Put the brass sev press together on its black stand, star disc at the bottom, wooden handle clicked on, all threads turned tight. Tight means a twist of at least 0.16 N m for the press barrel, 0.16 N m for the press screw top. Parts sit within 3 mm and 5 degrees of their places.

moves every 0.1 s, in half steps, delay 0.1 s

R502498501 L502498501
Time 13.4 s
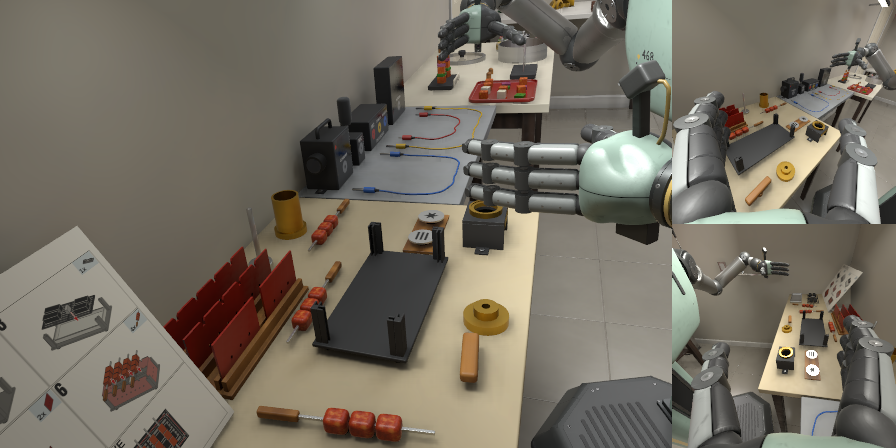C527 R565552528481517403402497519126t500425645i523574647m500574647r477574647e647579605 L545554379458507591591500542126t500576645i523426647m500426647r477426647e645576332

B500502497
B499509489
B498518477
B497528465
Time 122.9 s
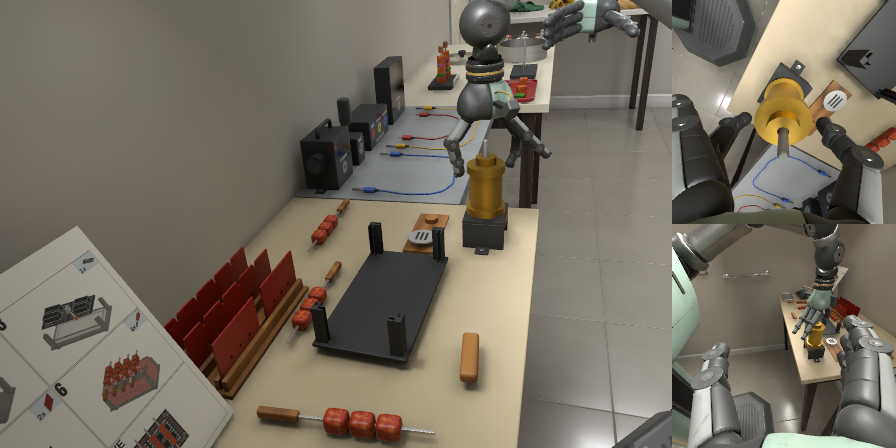C527 R615552520455517412411497545126t500425645i523574647m500574647r477574647e714579570 L553592471500600500404500473075t500548645i523400632m500454647r477400631e579502403

L501498498500382500500e502498505
L501498498500382500500e500502504
L501498498500380500500i500499499e502500505
L502500496500380500500e500502504
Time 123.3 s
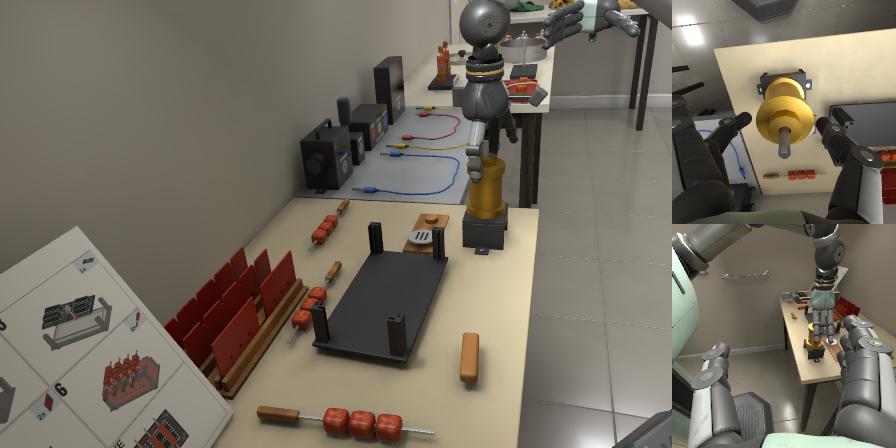C527 R615552520455517412411497545126t500425645i523574647m500574647r477574647e714579570 L553592471500600500460500408075t500548645i523398629m500454647r477399631e579502403

L502498496498382499500e500504504
L502498496498382499500e502500505
L503498499499382502500e498504504
L503498499499386502500t500499500m500501500r500498498e495510502
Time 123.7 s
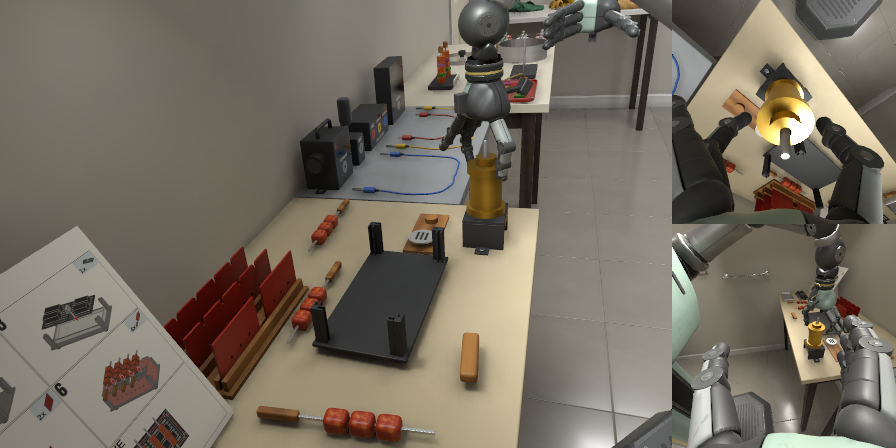C527 R615552520455517412411497545126t500425645i523574647m500574647r477574647e714579570 L553592471501600500546499411075t500548645i523398629m500454647r477399631e579502404

L502500496500418500500t500496500m500505500
L500500496500462500500t500492500m500508500
L502498496500488500500t500489500m500511500
Lt500488500m500512500
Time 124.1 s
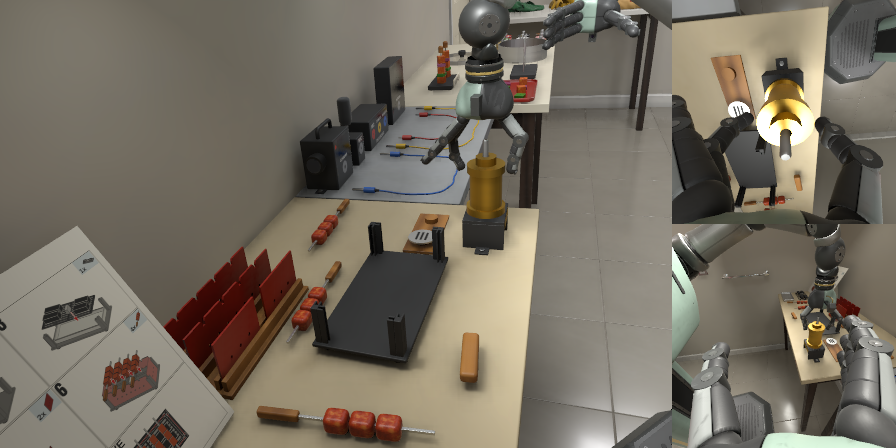C527 R615552520455517412411497545126t500425645i523574647m500574647r477574647e714579570 L553592471500600500588500452069t500545645i523398629m500458647r477400631e578504403

Lt500499500m500503500
L501498498t500490499i500503503m500517497r500500499
L501500498500506500500t500479495i500506505m500533490r500502502
L501500498500544500500t500471493i500506505m500541485r500505504e508486506
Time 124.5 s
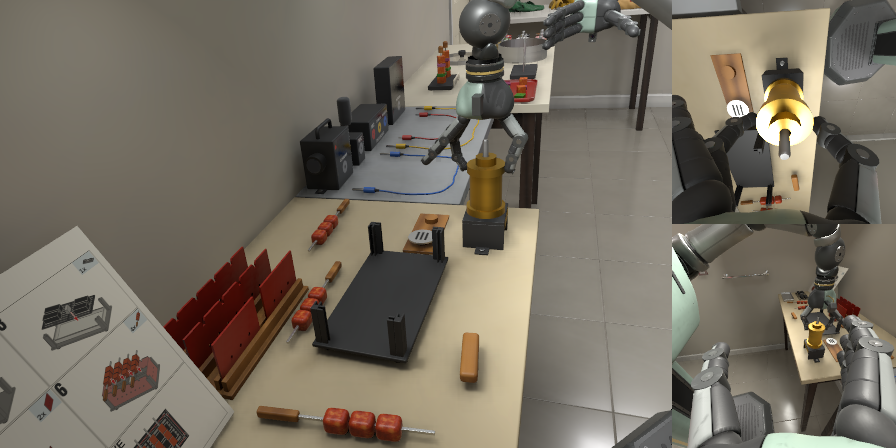C527 R615552520455517412411497545126t500425645i523574647m500574647r477574647e714579570 L553592471500600500588500453061t500541645i523398630m500463647r477400632e578504403

L502498496502590501500i500506505r500506504
L502498496502614501500t500469492i500506505m500542485r500506505e516472508
L502498496503620499500i500506505r500507505
L502498496501618498500i500506504m500542484r500507504e520472514
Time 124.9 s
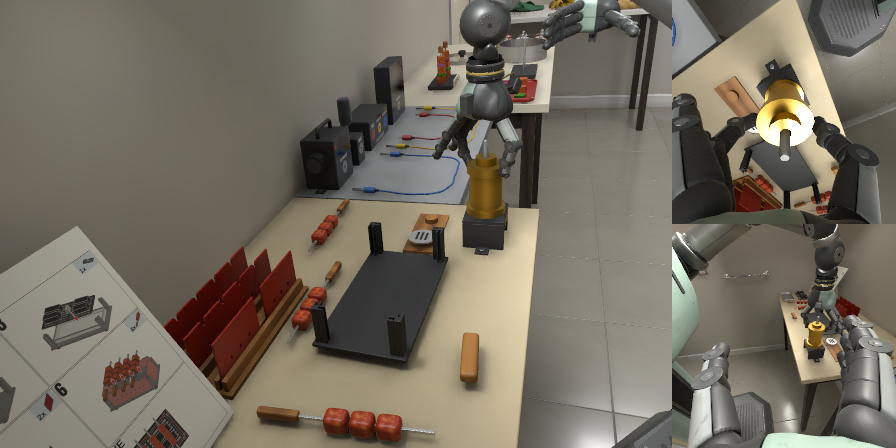C527 R615552520455517412411497545126t500425645i523574647m500574647r477574647e714579570 L553592471500600500551500414058t500540645i523404635m500464646r477407637e580499404

L501498498500618500500i500504503r500505503
L501498498502620501500
L499498497503618499500i500504502r500505503e521472513
L499500497503618499500i500501501
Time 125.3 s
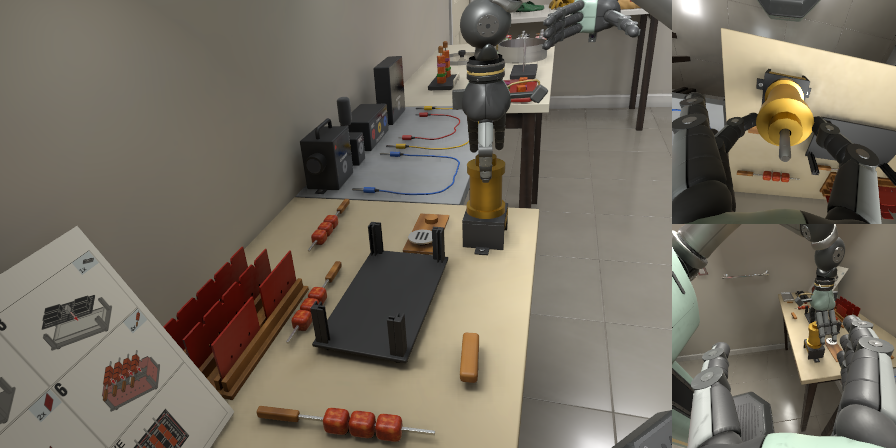C527 R615552520455517412411497545126t500425645i523574647m500574647r477574647e714579570 L553593471500600500465499406058t500540645i523410639m500464646r477413641e584493406

L499500497503616499500
L499500497503618499500i500502501r500502501e526476520
L499500497502618501500i500502501
L501500498502616501500
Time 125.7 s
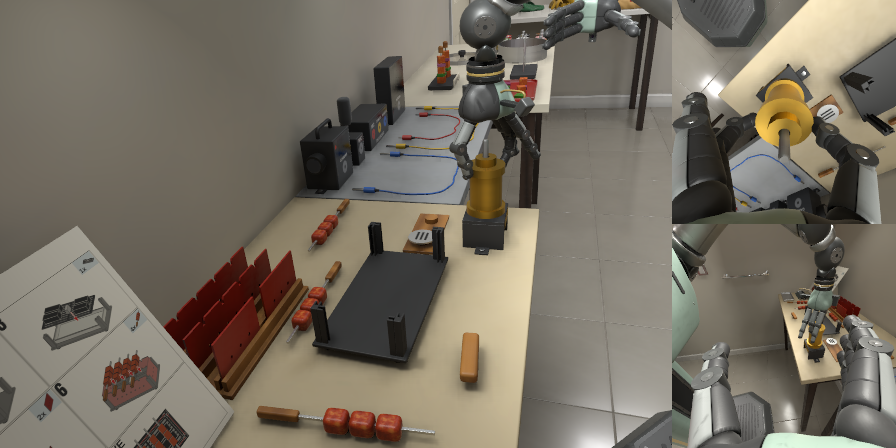C527 R615552520455517412411497545126t500425645i523574647m500574647r477574647e714579570 L553593471500600500405500468057t500539644i523412640m500464646r477418644e590487409

L501500498501616498500i500502501r500501500
L499500497501612498500e506496510
L501498498503612499500e496504503
L501500498503614499500i500503501r500502501e497504501
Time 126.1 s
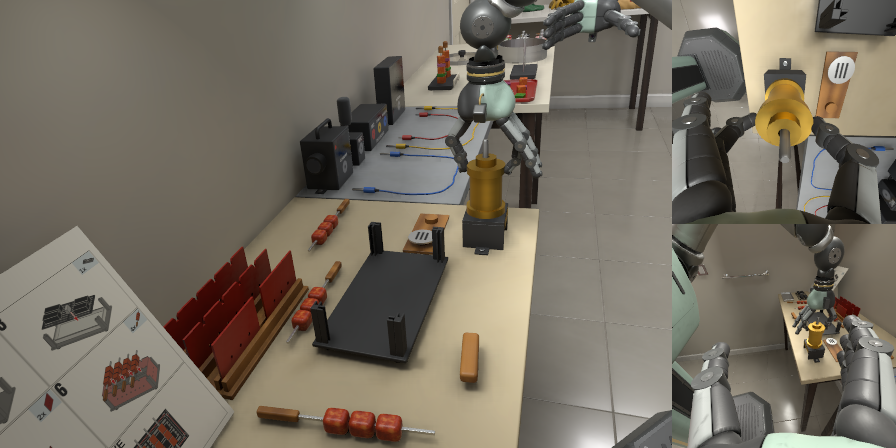C527 R615552520455517412411497545126t500425645i523574647m500574647r477574647e714579570 L553593471500600500413500550057t500539644i523415642m500463646r477419644e594484412

L501500498501612498500e499504506
L501498498501614498500e497506505
L501500498501614498500i500504502r500502500e496506503
L501500498502612501500e501502507
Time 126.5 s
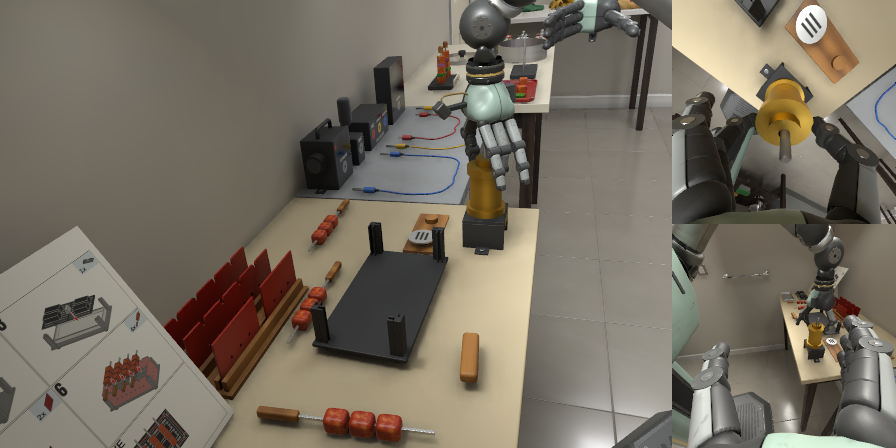C527 R615552520455517412411497545126t500425645i523574647m500574647r477574647e714579570 L553593471500600500480500598057t500539644i523418643m500464646r477421645e593484412

L501500498502614501500e504500509
L501500498500614500500t500483497i500501500m500526494e497504505
L501498498501612498500t500498500i500498499m500503500r500499500e495508502
L501500498501596498500t500501500m500499500e496506500
